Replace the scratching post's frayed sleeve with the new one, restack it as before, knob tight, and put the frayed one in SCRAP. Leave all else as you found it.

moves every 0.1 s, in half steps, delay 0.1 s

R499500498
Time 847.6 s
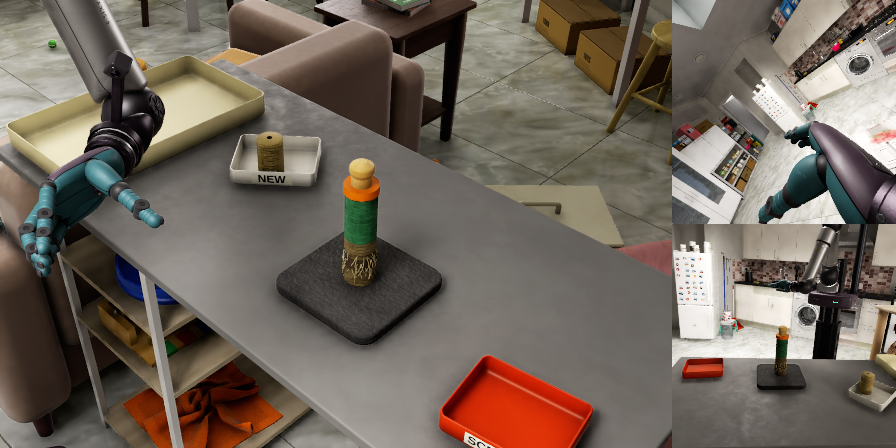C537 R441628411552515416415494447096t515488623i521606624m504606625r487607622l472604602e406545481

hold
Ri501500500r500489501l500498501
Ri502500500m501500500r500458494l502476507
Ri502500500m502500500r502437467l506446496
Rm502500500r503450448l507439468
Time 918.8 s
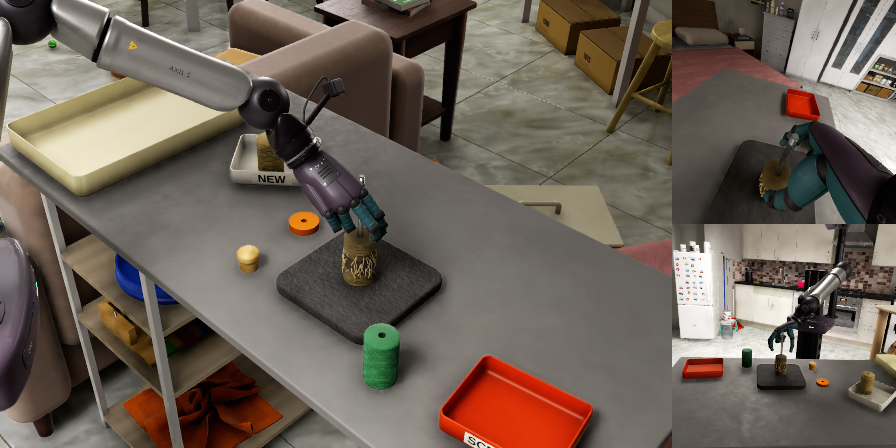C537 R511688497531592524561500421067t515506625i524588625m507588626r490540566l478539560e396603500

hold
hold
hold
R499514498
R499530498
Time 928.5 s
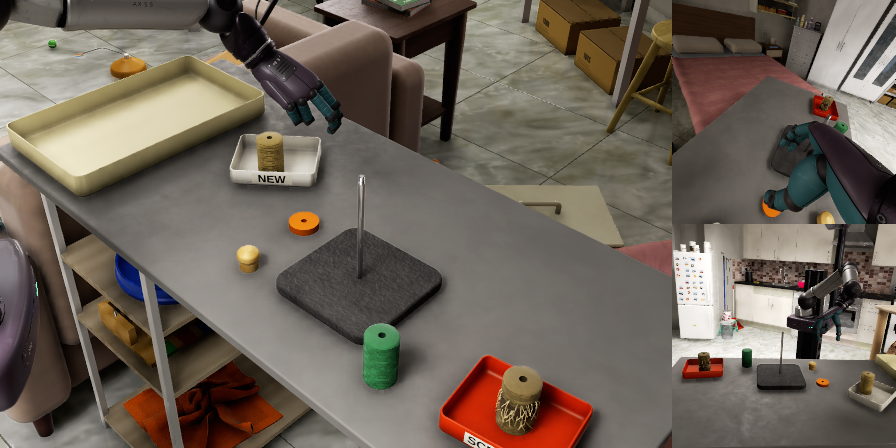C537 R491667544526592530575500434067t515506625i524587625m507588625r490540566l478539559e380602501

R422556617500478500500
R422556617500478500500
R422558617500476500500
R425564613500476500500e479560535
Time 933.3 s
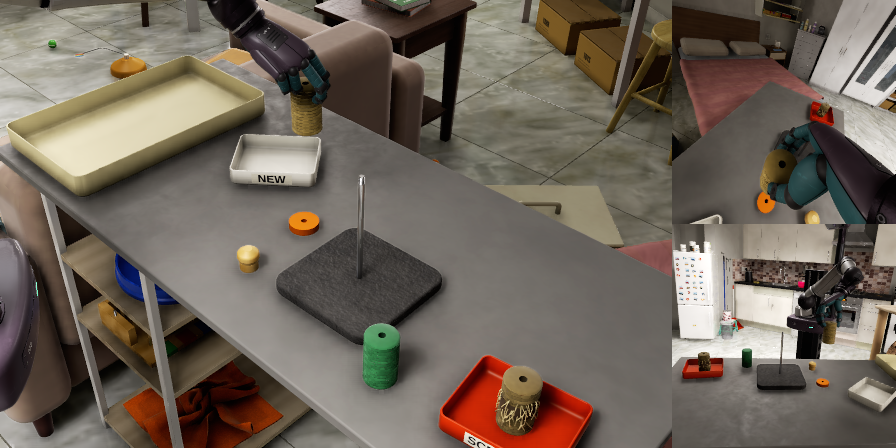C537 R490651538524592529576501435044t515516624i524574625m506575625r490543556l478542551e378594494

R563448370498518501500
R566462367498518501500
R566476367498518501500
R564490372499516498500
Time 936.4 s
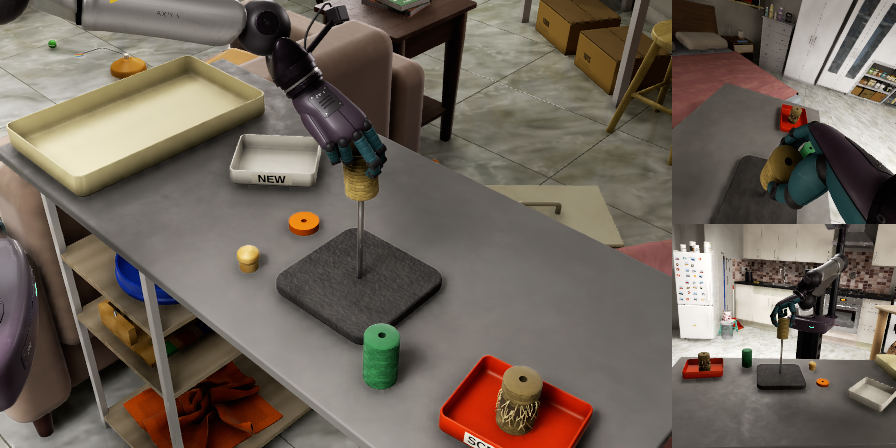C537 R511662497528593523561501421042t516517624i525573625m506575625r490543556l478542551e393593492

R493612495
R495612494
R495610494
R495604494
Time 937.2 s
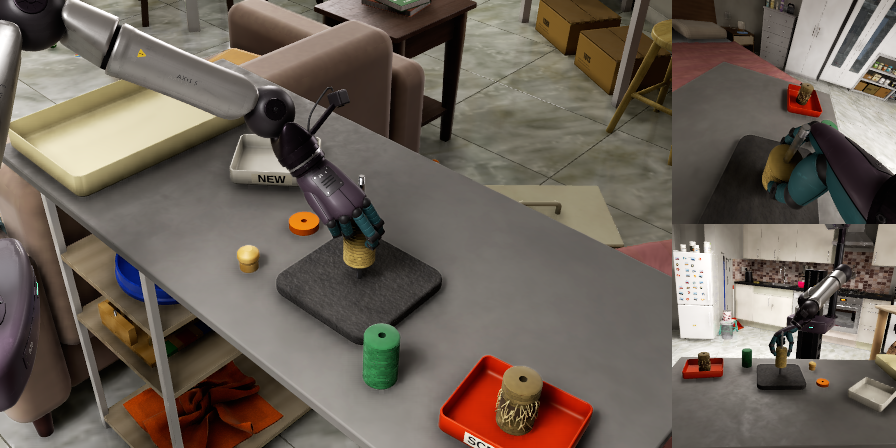C537 R512693498528593523561501421042t516517624i525573625m506576625r490543556l478542551e399606502

hold
hold
hold
hold
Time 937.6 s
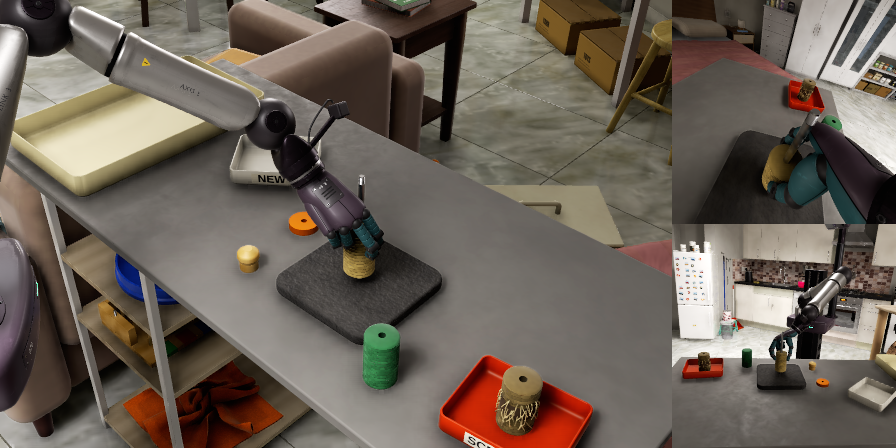C537 R512697498528593523561501421042t516517624i525573625m507576625r490543556l478542551e400609503

Rt498520496i498490498m500489497
R496498496t499507499i499497499m500496499
R496492496t500499500i500501500m500501500
R496486496t500497500i500503500m500503500
R496466496t500495500i500505500m500505500
R496446497t499488500i499514500m500513500r500498504l501498503
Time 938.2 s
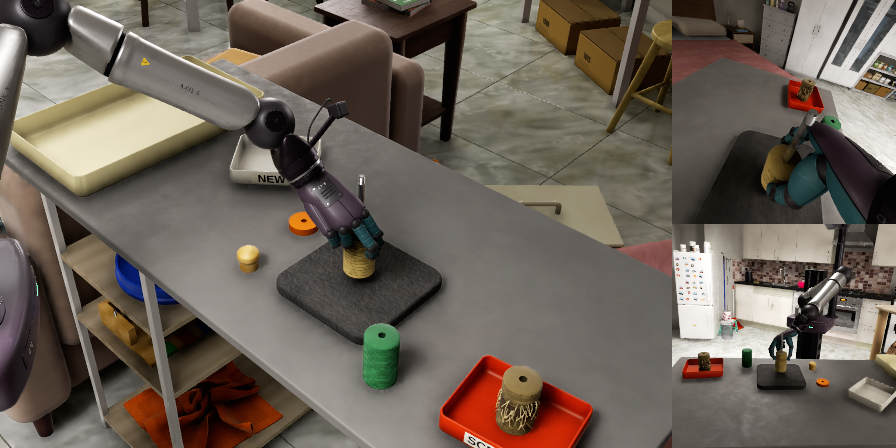C537 R511696497528593523561501421050t516513624i525577625m507579625r490543556l478542551e399608502

R499420498t499491500m499509500r500499503l500499503
R499400498t499495500i499507500r500498507l500499504
R499386498t499500500r500499504l500499502
R499380498i500499500r500500504l501498504
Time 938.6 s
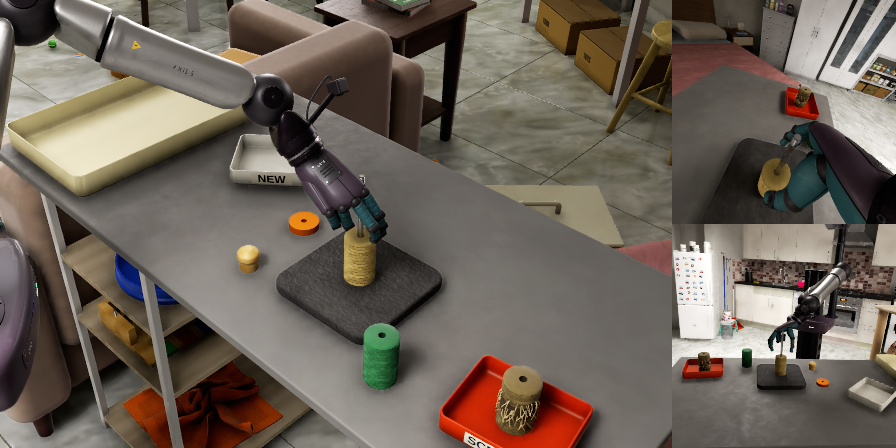C537 R511683497528593523561501421068t515505624i524588625m506588625r490541562l478540555e396601498

R499378498t500501500r500500502
R500382491500502500500r500500502l501499503
R503400465502508499500r500500502
R507422429501516497500r500500502
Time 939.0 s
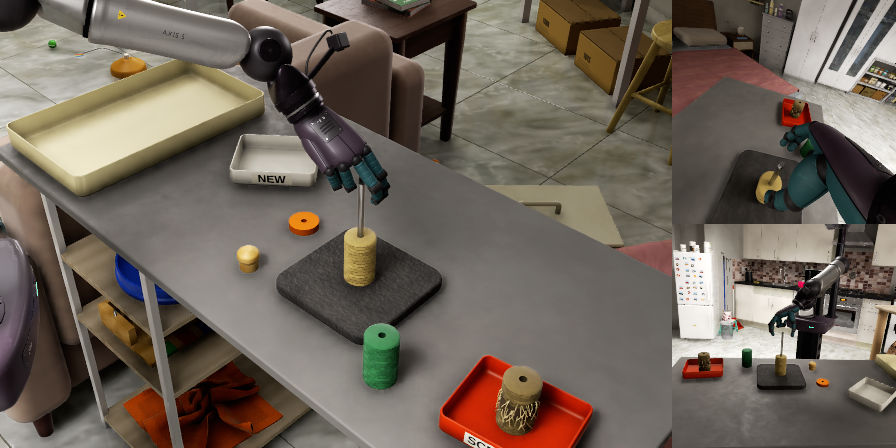C537 R511667497528593523561501420067t515506624i524588625m506588625r490541565l479539558e394596494

R513452395501522497500r500499501l500500501
R516478371499524498500
R518504361499526498500
R519524359499526498500
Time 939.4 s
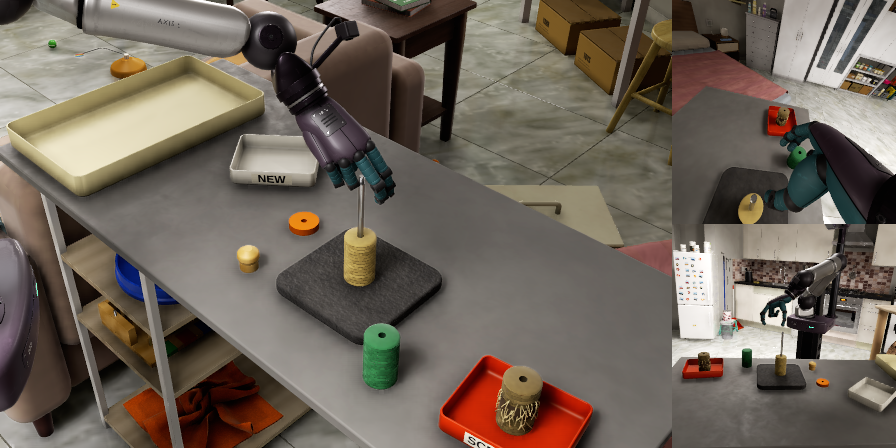C537 R513660482531593520552501415067t515506624i524588625m506588625r490540566l479539559e394592490

R516548367501526497500
R516570376501526497500
R514590388501526497500
R511604401499526498500
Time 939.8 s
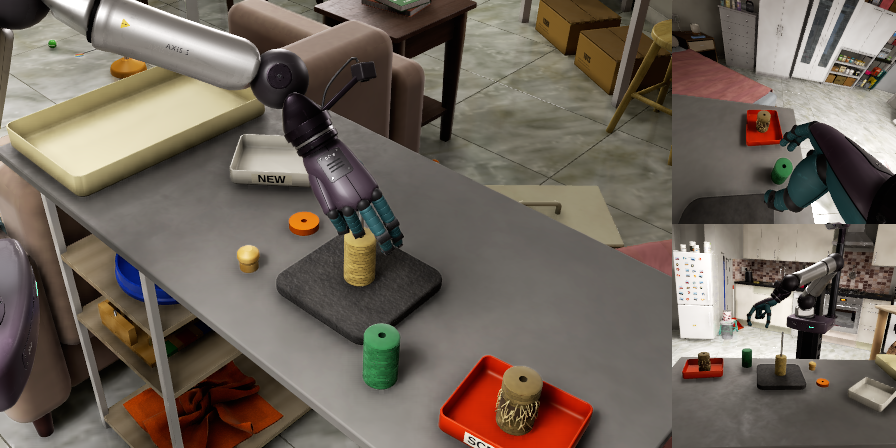C537 R516667462535593515540500408067t515506624i524588625m506588625r490540566l479539560e400593489

R507614416499526498500
R506616432499524498500
R504608453501522497500
R500590473502516499500
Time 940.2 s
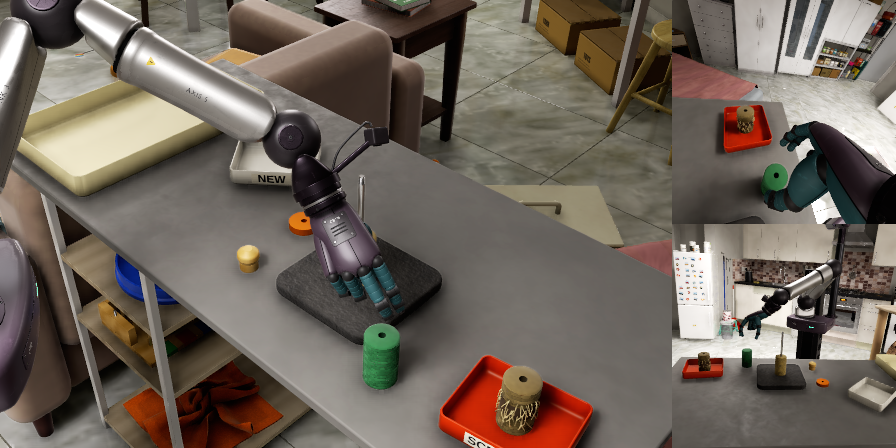C537 R518684450537592510527500404067t515506624i524588625m506588625r490540566l479539560e410601492

R498566487502512499500
R497542495
R498522496
R499510498
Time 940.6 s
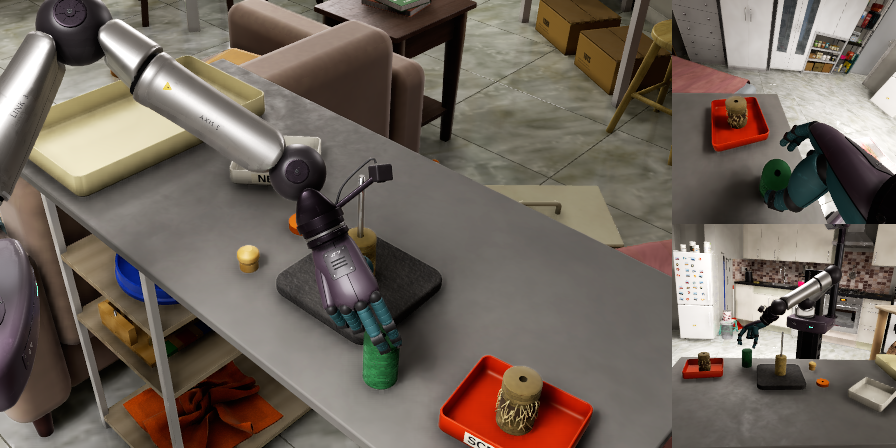C537 R518694448538592509521500402067t515506624i524588625m506588625r490540566l479539560e415608496

hold
hold
hold
R497514499
R497530499
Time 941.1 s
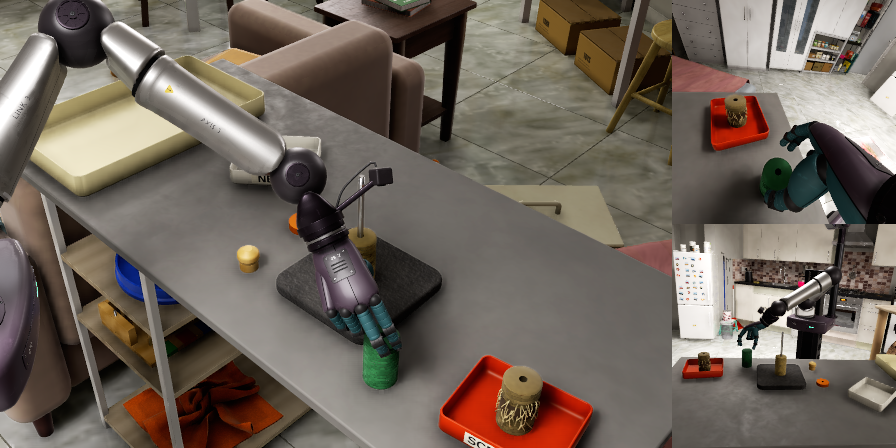C537 R518695448538592508521500402067t515506624i524588625m506588625r490540566l479539560e415609496

R497544499
R497546499t500506500i500494500m500494500
R497534499t500512500i500488500m500488500
R497522499t500512500i500488500m500488500
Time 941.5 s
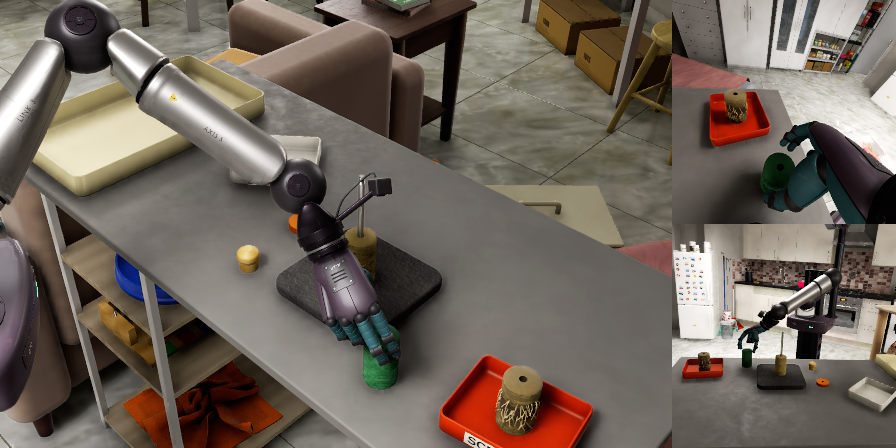C537 R518701448538592508521500402065t515507624i524586625m506587626r490540566l479539560e417612497

Rt500511500i500490500m500489500
Rt500504499i499498499m500498499
Rt501514498i499494499m500495498r500500498l500501498
Rt501524495i498490498m500490497r500500497l501500497
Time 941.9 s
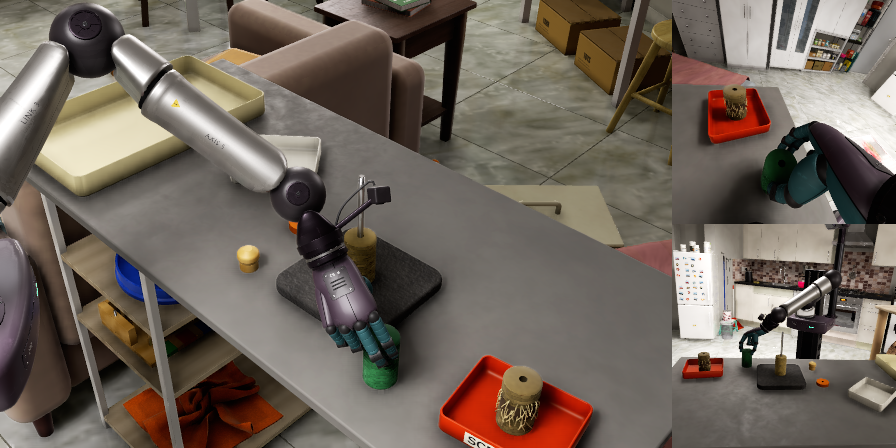C537 R518703448538592508521500402046t515515625i524576626m506577626r490540566l479539560e418614498

Rt501525494i499488498m500489497r500500497l501501497
R498500496t501527493i499485497m500486496r500500497l501501497
Rm500485496r500500497
R498490496r500500497l500500498
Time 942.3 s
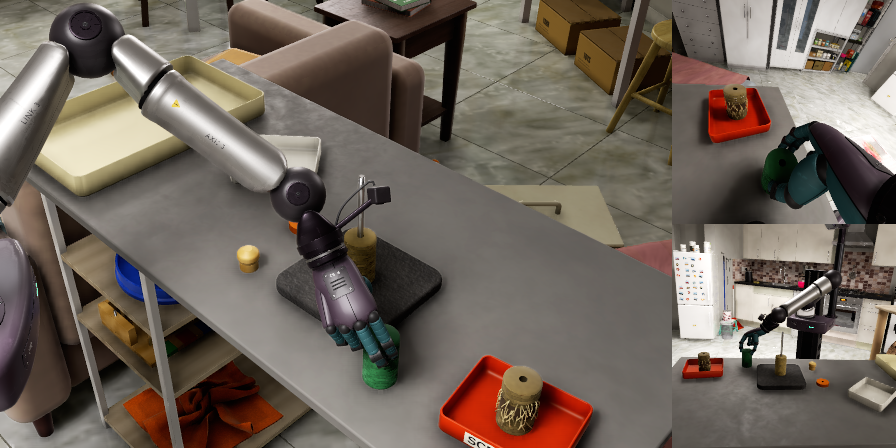C537 R518703448538592508521500402043t516518624i524576625m506577625r490540562l479540556e418614498

R498476496500498500500r500500497l500500498
R497446499500494500500
R497416504500490500500r500501497l500501498
R496386515500486500500
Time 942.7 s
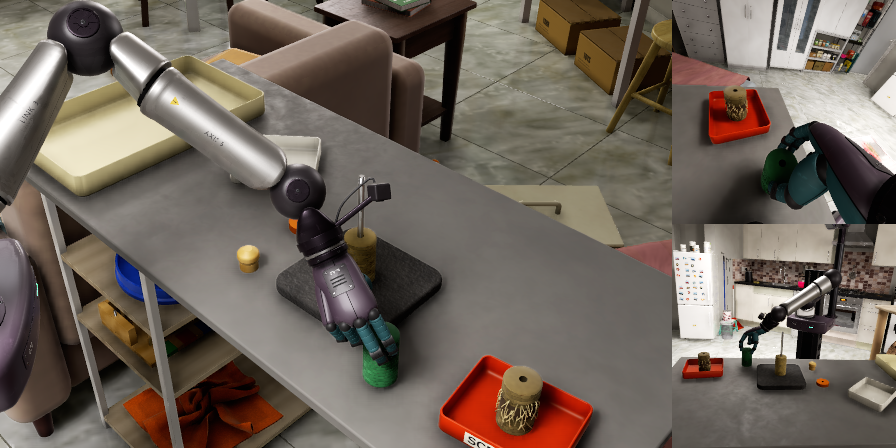C537 R518701448538592509522500402043t515517624i524575625m507576625r490540559l479540553e417612497

R495366527500482500500
R494356537500480500500r500501499l500501499
R493350544500480500500
R491350549500480500500
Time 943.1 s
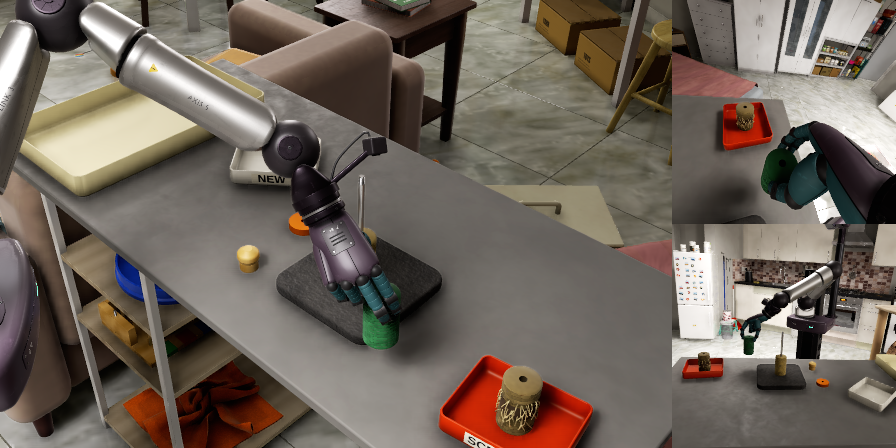C537 R517683452537592512530500405043t515517624i524575625m507576625r490541557l478541552e409601493

R492352555500480500500r499501499
R488356562498478501500
R489364572500478500500
R485378590501476502500
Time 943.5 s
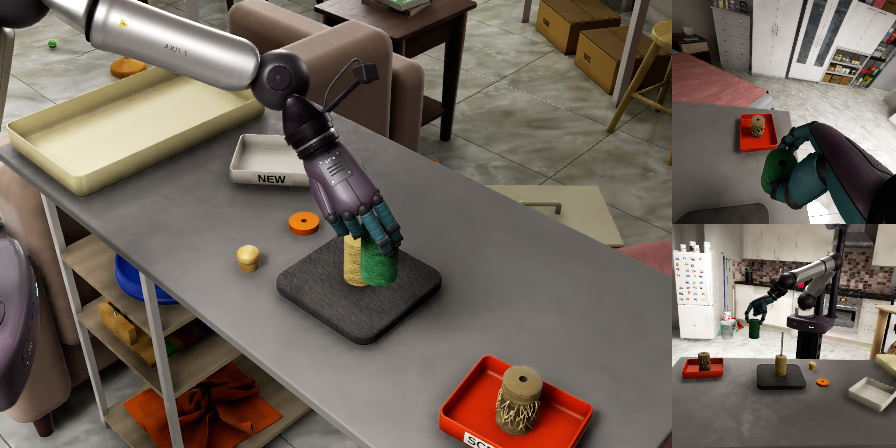C537 R516660460535592515540500408043t515517624i524575625m507576625r490542556l478542551e399591487

R484398606501476502500
R479428624500476500500
R477458634500478500500
R478484627500480500500
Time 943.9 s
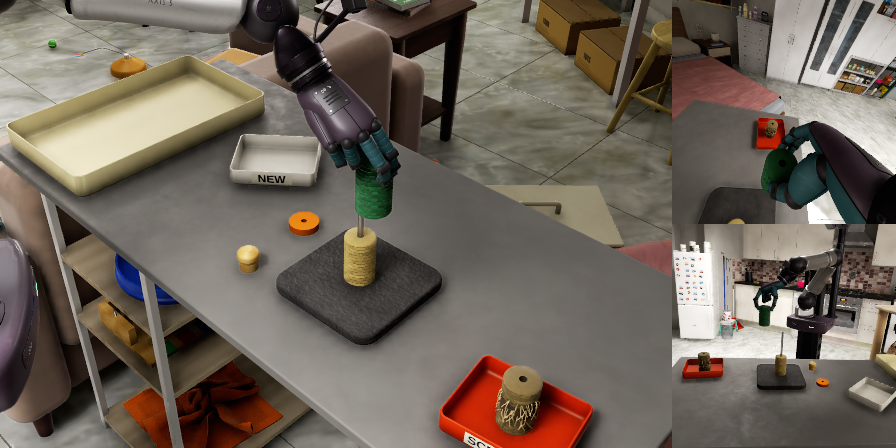C537 R514644475533593519551500414043t515517624i524575625m507576625r490542556l478542551e393586483

R481502610500484500500
R487518578500486500500
R491526549500490500500
R494522523t503527493r500501500
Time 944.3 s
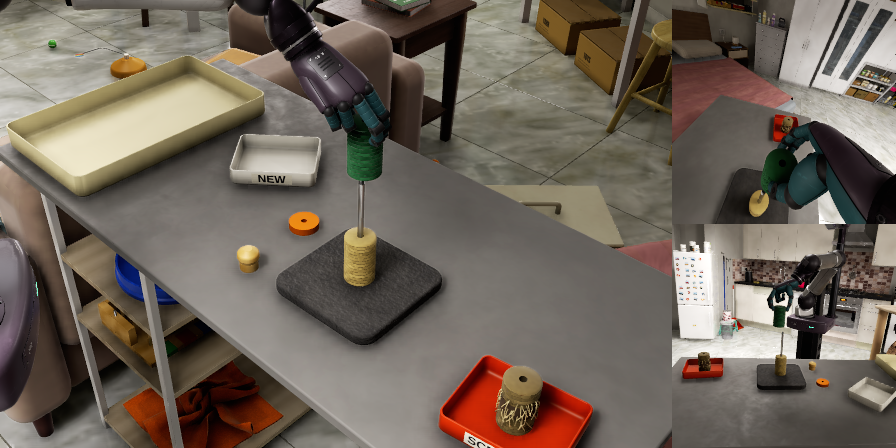C537 R511643495530593522559500420043t515517624i524575625m507576625r490542556l478542551e390588487

R497514508501496502500
hold
hold
hold
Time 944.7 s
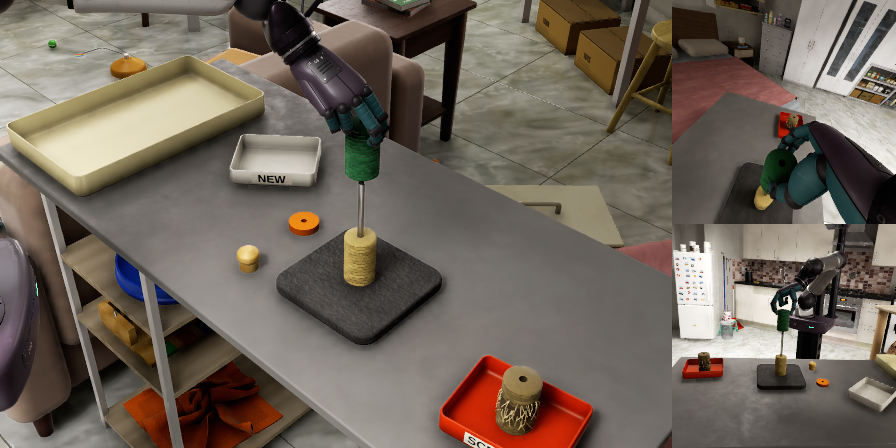C537 R511646497529593523561500421043t516517624i524575625m507576625r490543556l478542551e390589488

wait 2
R497500499
R498504501
R498508501
R497510499
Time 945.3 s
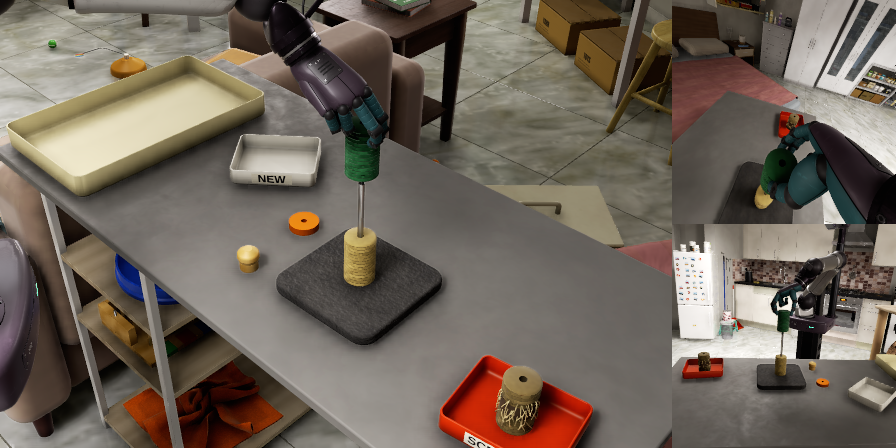C537 R511646498529593523561500421043t516517624i524575625m507576625r490543556l478542551e390589487

R498512496
R498512496
hold
hold
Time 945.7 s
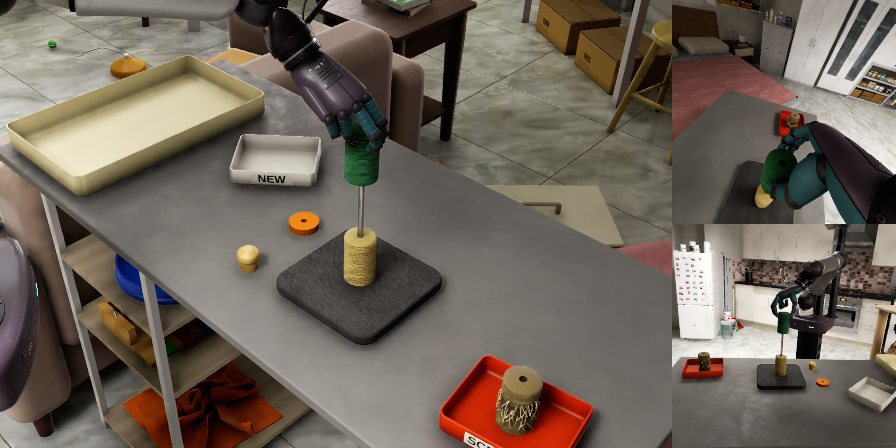C537 R511649498529593523561500421043t516517624i524575625m507576625r490543556l478542551e391589488

R498500496
hold
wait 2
R499518498
R499540498
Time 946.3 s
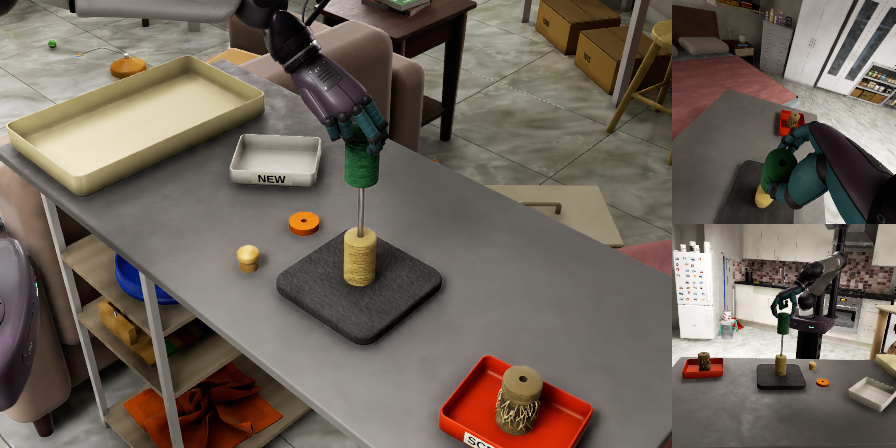C537 R511649498529593523561500421043t516517624i524575625m507576625r490543556l478542551e391590488

R498568496
R498584496
R496592497
R496594497
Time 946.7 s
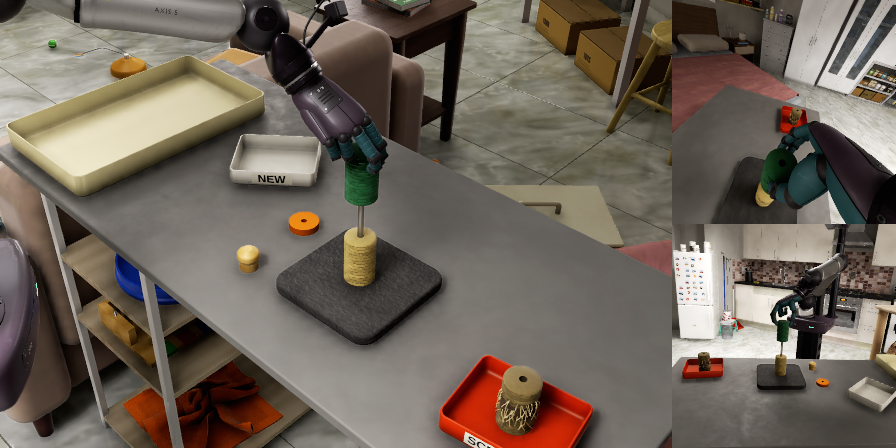C537 R511659498529593523561500421043t516517624i524575625m507576625r490543556l478542551e391592491

R496584497
R496574497
R498554496
R499538498
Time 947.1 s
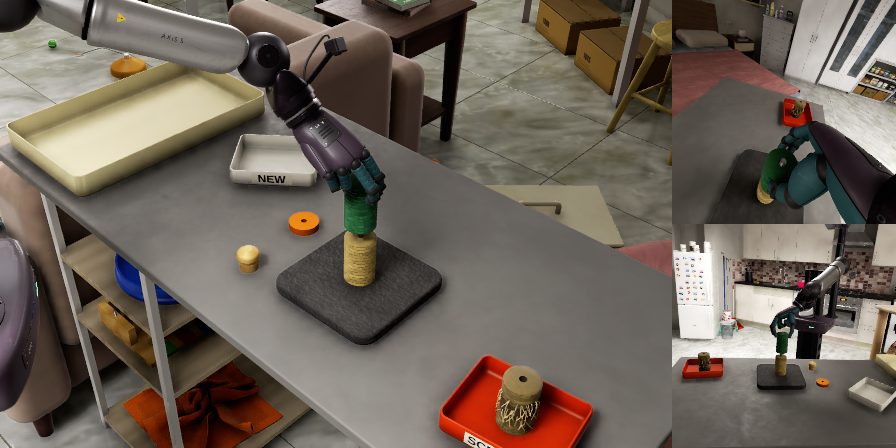C537 R511672498529593523561500421043t516517624i524575625m507576625r490543556l478542551e393596495

R499520498
hold
hold
hold
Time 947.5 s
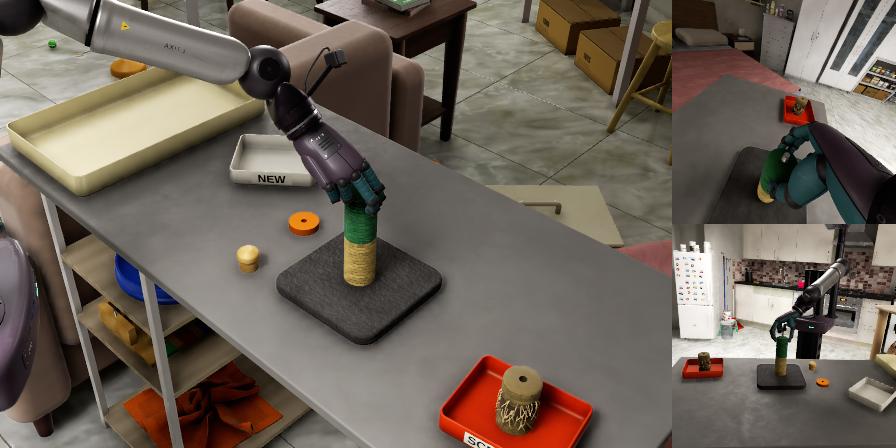C537 R511676498529593523561500421043t516517624i524575625m507576625r490543556l478542551e394598496

hold
Rt501521496i498489499m499490498
Rt500507499i499496499m500496499
R498492496t500499500i500501500m500501500
R498486496t500497500i501503500m500503500
R499464498t500495500i500505500m500505500
R497440499t500488500i500512500m500512500r500499502l501498502
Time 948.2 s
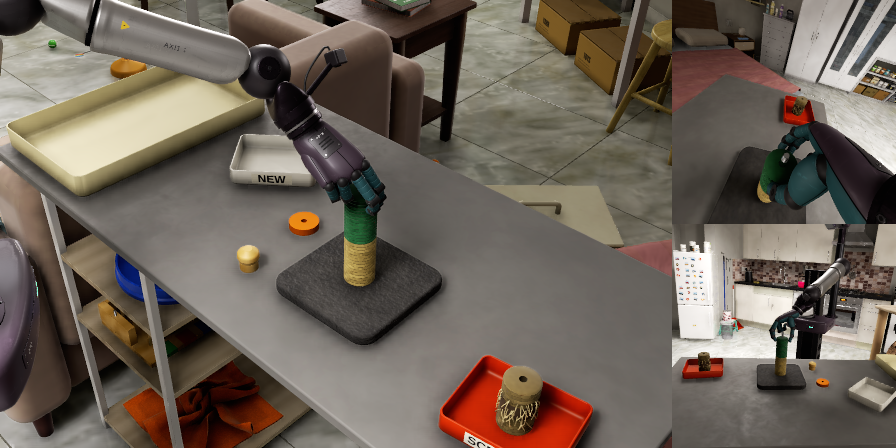C537 R511675498529593523561500421049t516514624i525578625m506579625r490543556l478542551e394598496

R493416508498498501500t500491500i499509500m500508500r500498506l501498503
R483404524496496502500t500496500i499504500m500503500r500499504l501498506
R464422558494494505500t500498500i500503500m500502500l500499505
R444452590493492508500i500502500r500500502
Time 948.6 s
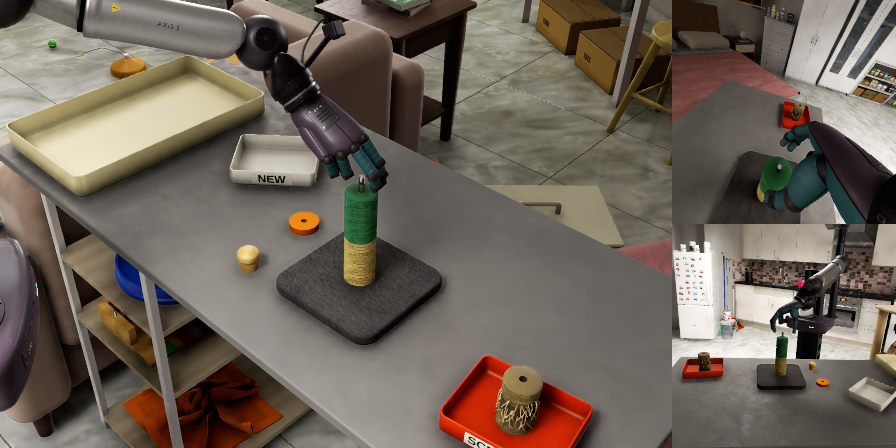C537 R510663500528593522562500422067t516506624i524587625m506587625r490541561l479539556e392594493

R432492614491490509500l500500502
R426522622491488509500r500500502l500500502
R432558614489488510500r500500502
R437586603490488512500r500500502e482554549
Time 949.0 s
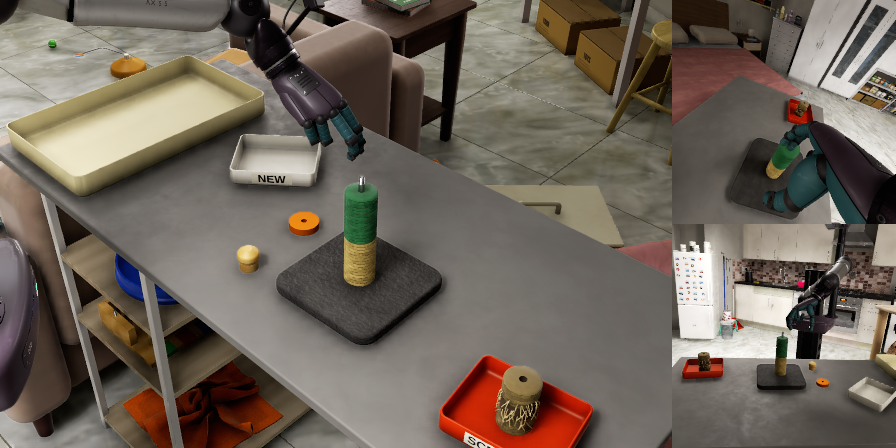C537 R500662516523595519566499425070t515504624i524589625m506589625r490541563l478539559e386595495

R447610587490488512500r500500502
R456626573492488511500l501500500
R461636562492488511500r500499501
R467642555491488509500r500499501
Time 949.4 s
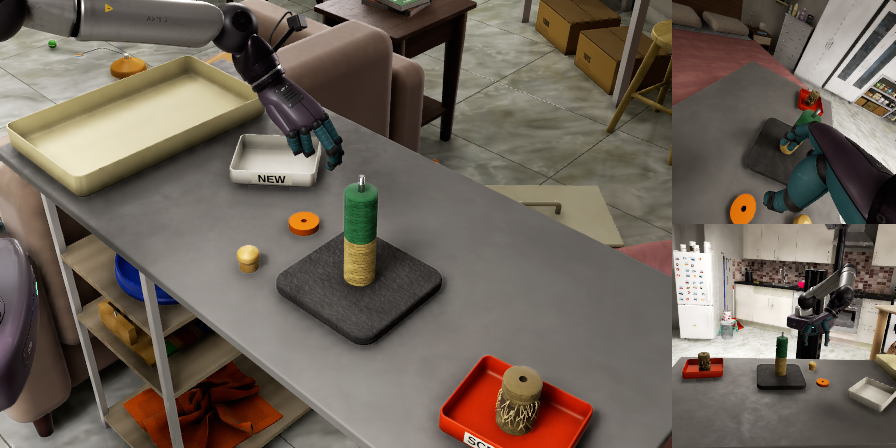C537 R492678530516597515571499429070t515504624i524589625m506589625r490541565l479539560e384604503

R470644548491488509500
R474642542491490509500
R482628527493492508500
R489606514495492507500
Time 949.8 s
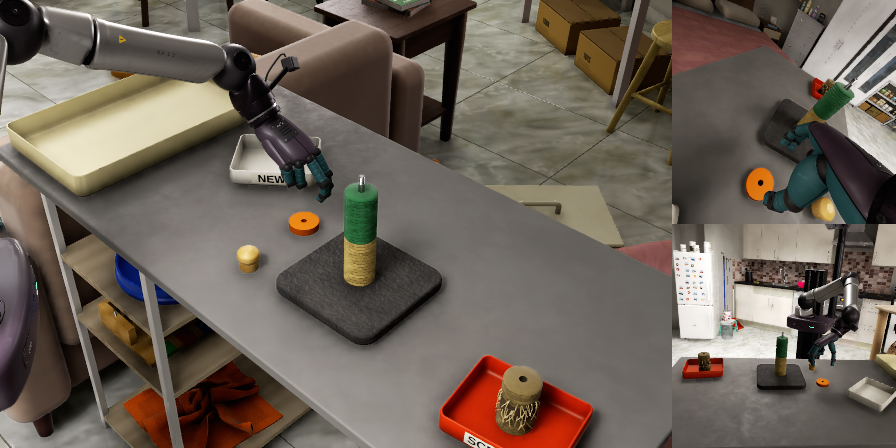C537 R488700538511599511575499434070t515504624i524589625m506589625r490540566l479539559e386615509

R495576503
R496550500
R497526499
R499512498
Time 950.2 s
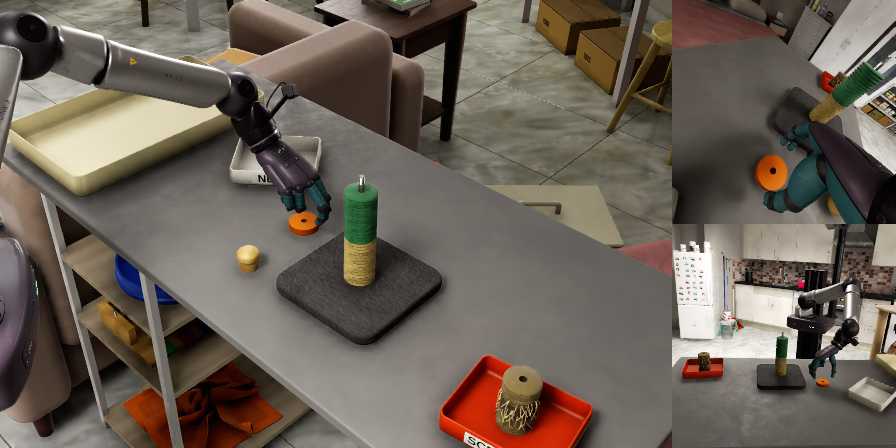C537 R487713539508599509577500436070t515504624i524589625m506589625r490540566l479539559e388623513

hold
hold
hold
R498508496
R498518496
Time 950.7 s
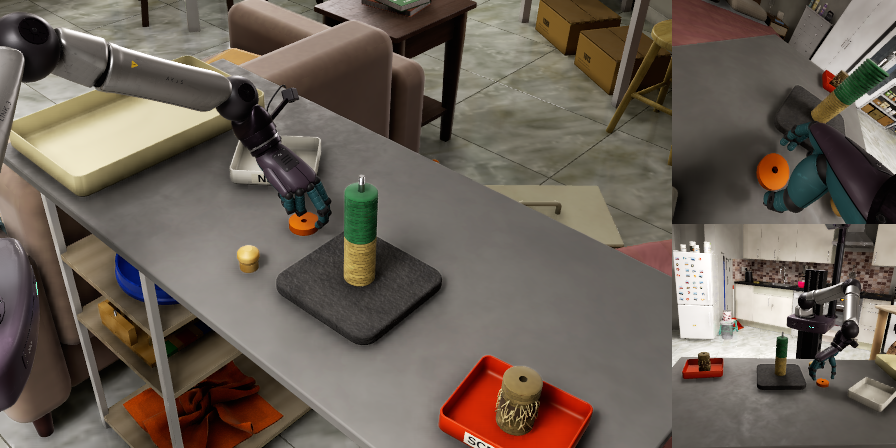C537 R487714539508599510577500436070t515504624i524589625m506589625r490540566l479539559e389624513

R498528496
R498528496t500506500i500494500m500494500
R499522498t500512500i500488500m500488500
Rt499512500i500488500m500488500
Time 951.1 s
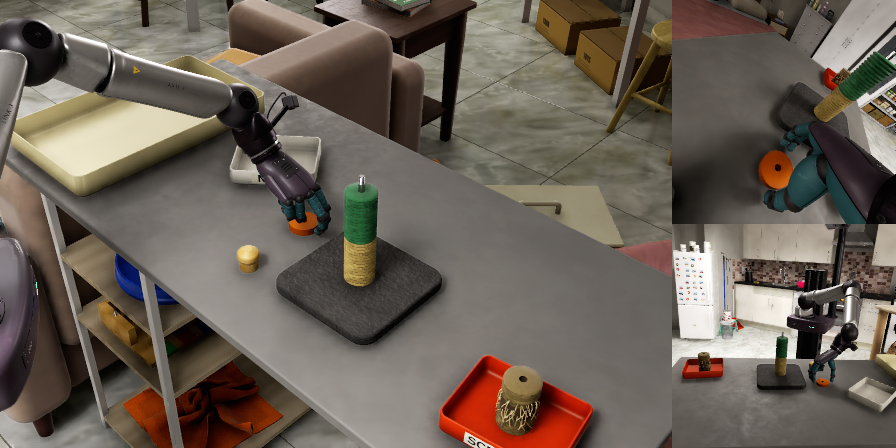C537 R487718539508599509577500436064t516507624i524586625m506586625r490540566l479539559e389626514

R499506498t499506500i500494500m500493500
Rt500504500i500499500m500499500r500500499
Rt501510499i499497500m500497499r500500497l500500498
Rt501515498i499495499m500495498l501500497
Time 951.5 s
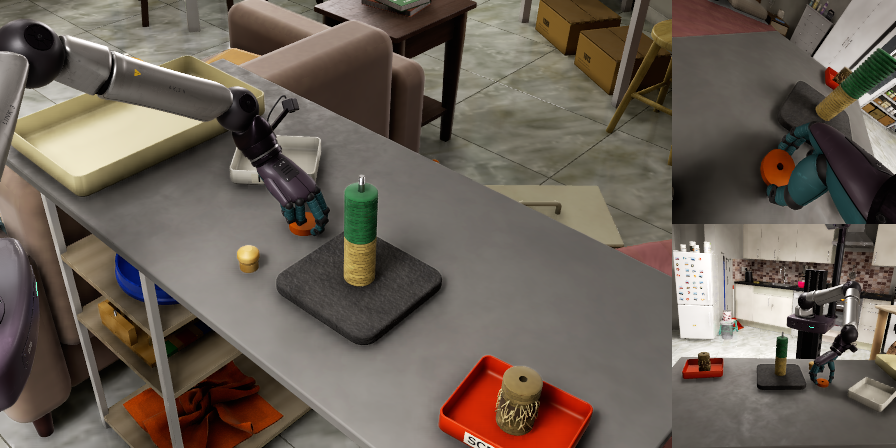C537 R487719539508599510577500436051t515513625i524579625m506579626r490540565l479539559e389627514

Rt501513498i499494499r500500497
Rt501515498i499491499m500492498r500500497l501501497
R498498496r500500497
R498488496r500500497l500500498
R498474496m500492499r500500497l500500498
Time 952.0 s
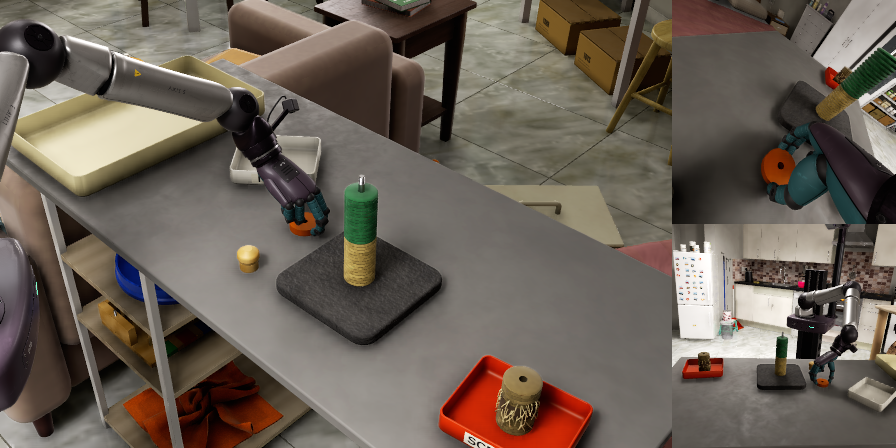C537 R487719539508599510577500436048t516515624i524579625m506579625r490540561l479540555e389627514

R499446498500502500500
R502418495500504500500r500501498l500501498
R506388486500508500500
R513368473500508500500
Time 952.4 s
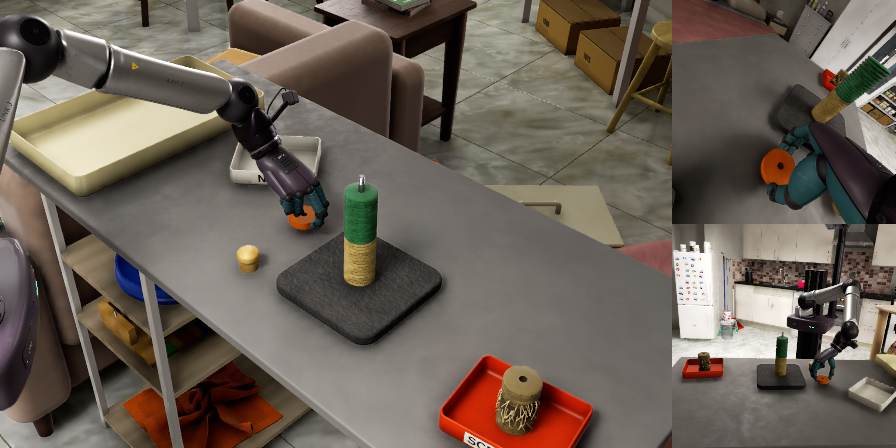C537 R487713539508599509576500435048t516515624i524578625m506578625r490540558l479540553e389623513

R520356463500510500500t500515498r500501499l500501499
R523352457500510500500
R525352452500510500500
R528352448500510500500r499501499e505442462
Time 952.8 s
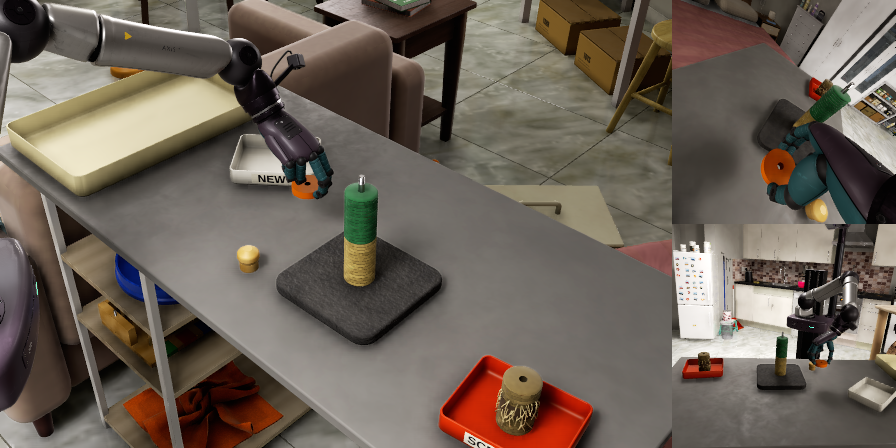C537 R489693535508599509573500432048t515515624i524578625m506578625r490541557l478541552e388612508

R531356442500510500500
R536364433500512500500
R545378420500512500500
R555396403500512500500
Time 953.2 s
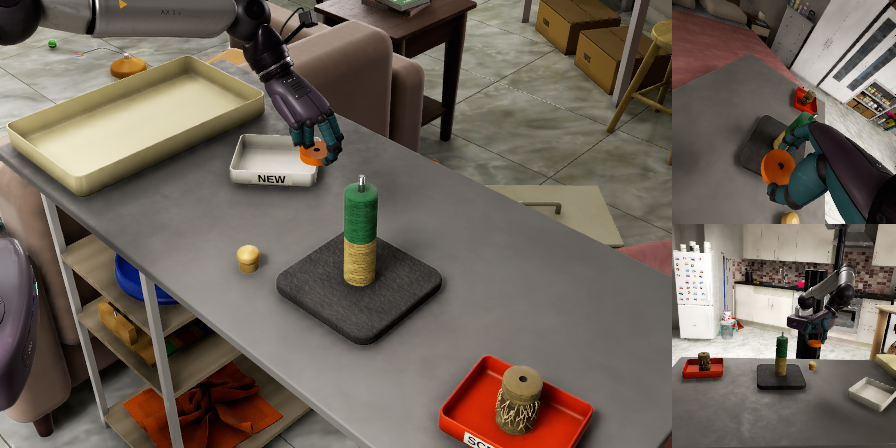C537 R494671527509599509569500428048t515515624i524578625m506578625r490542556l478542551e390603502

R563426388500512500500
R567454379500510500500
R563482384500510500500
R555502399500508500500
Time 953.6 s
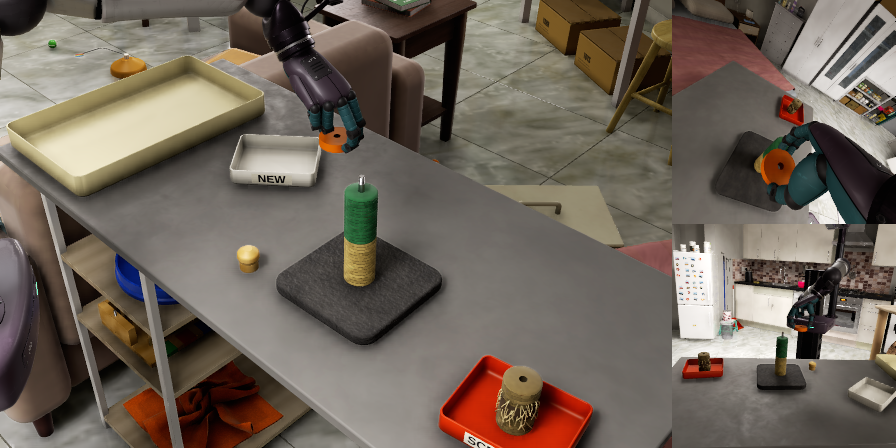C537 R503658511509599508565500424048t515515624i524578625m506578625r490542556l478542551e395598496

R539518427
R525526452499504498500
R513522476499504498500
R504514487
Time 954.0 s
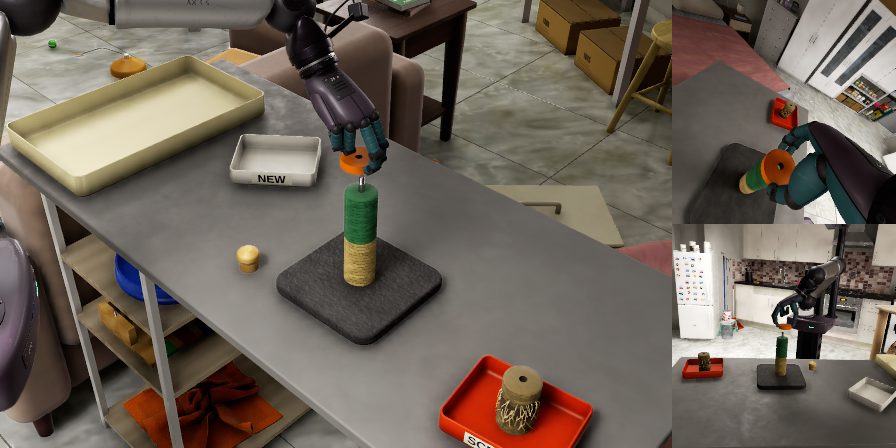C537 R511660498509599508562500422048t515515624i524578625m506578625r490542556l478542551e401597493

hold
hold
hold
hold
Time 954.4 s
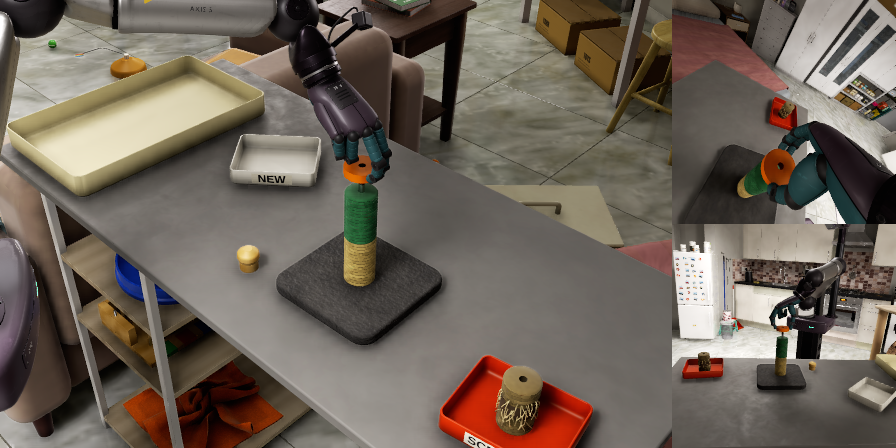C537 R511661497510599507561500421048t515515624i524578625m506578625r490542556l478542551e401598493

hold
R497500499
R498504501
R498506501
R498510501
R497510499
R496510497
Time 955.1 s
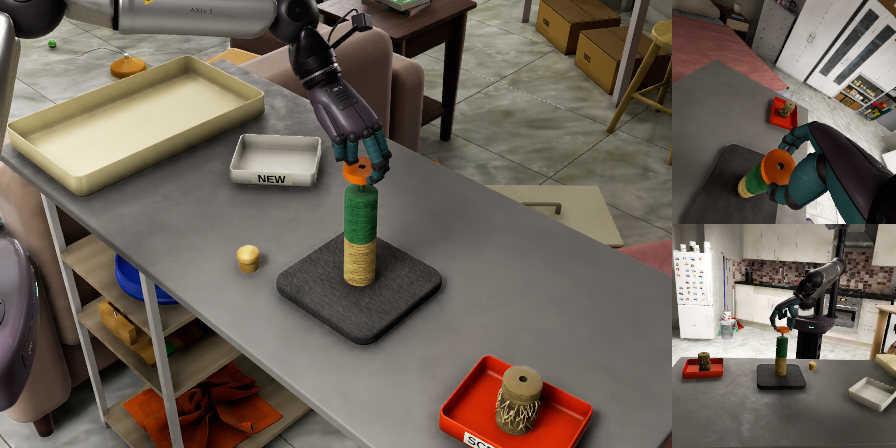C537 R511662498510599507561500421048t515515624i524578625m506578625r490542556l478542551e401598494

R496510497
R498508496
R499506498
hold
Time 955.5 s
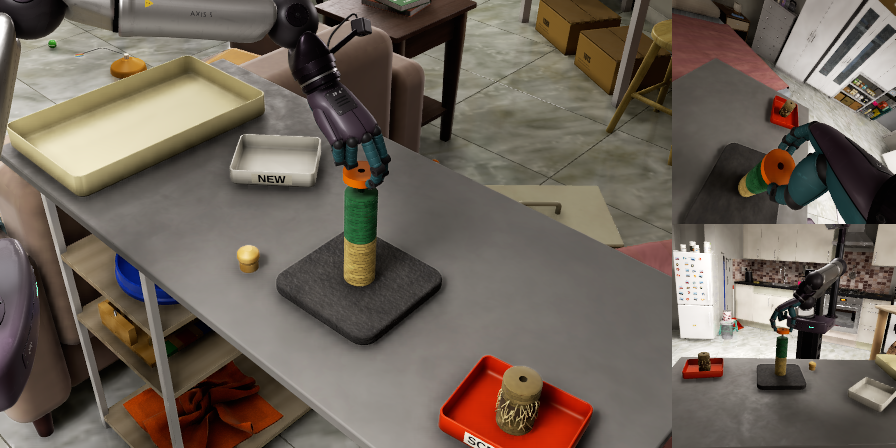C537 R511664498510599507561500421048t515515624i524578625m506578625r490542556l478542551e401599494

hold
hold
hold
R498512496
R498524496
